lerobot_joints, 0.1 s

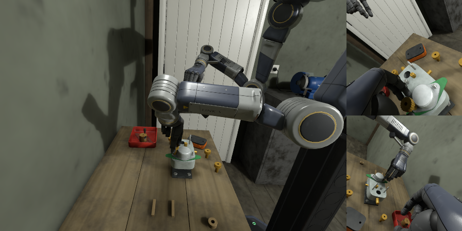R joints 43 12 -3 100 60 -110 -76, 396 -257 227, 15 27 -95, 48 82 31, 10, tips 15 29 125, 15 65 125, 6 43 74, -10 40 66, -21 39 59. L joints -1 35 -14 56 45 -92 -91, 490 35 114, 0 0 -100, 24 97 0, 29, tips 14 -25 125, 23 -69 126, 6 -69 125, -10 -40 65, -21 -39 59. Torso joints 784. Base. Camera 534 518 430, -6 -92 -39, -100 4 6
{"right_j1.pos": 42.5, "right_j2.pos": 12.2, "right_j3.pos": -2.7, "right_j4.pos": 100.3, "right_j5.pos": 59.9, "right_j6.pos": -110.0, "right_j7.pos": -76.3, "right_grip.pos": 11, "right_thumb_x.pos": 15.1, "right_thumb_y.pos": 28.9, "right_thumb_z.pos": 124.6, "right_index_x.pos": 15.0, "right_index_y.pos": 65.3, "right_index_z.pos": 125.0, "right_middle_x.pos": 6.3, "right_middle_y.pos": 43.4, "right_middle_z.pos": 73.8, "right_ring_x.pos": -9.7, "right_ring_y.pos": 40.4, "right_ring_z.pos": 66.2, "right_little_x.pos": -21.1, "right_little_y.pos": 38.9, "right_little_z.pos": 59.4, "left_j1.pos": -1.4, "left_j2.pos": 35.4, "left_j3.pos": -13.7, "left_j4.pos": 56.2, "left_j5.pos": 44.8, "left_j6.pos": -91.6, "left_j7.pos": -90.6, "left_grip.pos": 30, "left_thumb_x.pos": 14.5, "left_thumb_y.pos": -25.1, "left_thumb_z.pos": 124.8, "left_index_x.pos": 23.5, "left_index_y.pos": -68.7, "left_index_z.pos": 125.5, "left_middle_x.pos": 5.9, "left_middle_y.pos": -69.1, "left_middle_z.pos": 125.2, "left_ring_x.pos": -9.7, "left_ring_y.pos": -40.3, "left_ring_z.pos": 65.5, "left_little_x.pos": -21.1, "left_little_y.pos": -39.0, "left_little_z.pos": 59.3, "t1.pos": 784.3, "forward.pos": 0.0, "left.pos": 0.0, "turn_left.pos": 0.0}

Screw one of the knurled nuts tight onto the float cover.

{"right_j1.pos": 42.5, "right_j2.pos": 12.2, "right_j3.pos": -2.7, "right_j4.pos": 100.3, "right_j5.pos": 59.9, "right_j6.pos": -110.0, "right_j7.pos": -76.3, "right_grip.pos": 11, "right_thumb_x.pos": 15.2, "right_thumb_y.pos": 27.9, "right_thumb_z.pos": 124.6, "right_index_x.pos": 14.8, "right_index_y.pos": 64.9, "right_index_z.pos": 124.9, "right_middle_x.pos": 6.2, "right_middle_y.pos": 43.5, "right_middle_z.pos": 74.0, "right_ring_x.pos": -9.7, "right_ring_y.pos": 40.4, "right_ring_z.pos": 66.3, "right_little_x.pos": -21.0, "right_little_y.pos": 38.2, "right_little_z.pos": 58.6, "left_j1.pos": -1.7, "left_j2.pos": 24.6, "left_j3.pos": -10.2, "left_j4.pos": 71.4, "left_j5.pos": 38.2, "left_j6.pos": -80.8, "left_j7.pos": -67.2, "left_grip.pos": 30, "left_thumb_x.pos": 14.6, "left_thumb_y.pos": -25.2, "left_thumb_z.pos": 124.9, "left_index_x.pos": 24.3, "left_index_y.pos": -68.0, "left_index_z.pos": 125.5, "left_middle_x.pos": 5.9, "left_middle_y.pos": -69.1, "left_middle_z.pos": 125.2, "left_ring_x.pos": -9.8, "left_ring_y.pos": -40.2, "left_ring_z.pos": 65.1, "left_little_x.pos": -20.8, "left_little_y.pos": -38.9, "left_little_z.pos": 59.3, "t1.pos": 784.4, "forward.pos": -0.1, "left.pos": -0.2, "turn_left.pos": 0.0}
